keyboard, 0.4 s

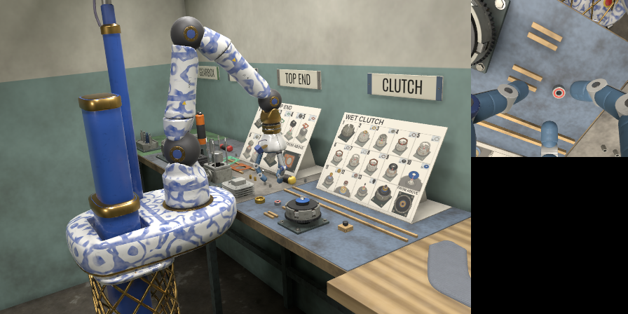R 90 462 1395, 0 100 -1, -47 1 88, 46, tips 0 -31 146, 27 16 146, -27 15 146. Base. Camera 580, -2 27 96, 100 8 0

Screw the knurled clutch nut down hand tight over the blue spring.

> a34 f50 w57 q6
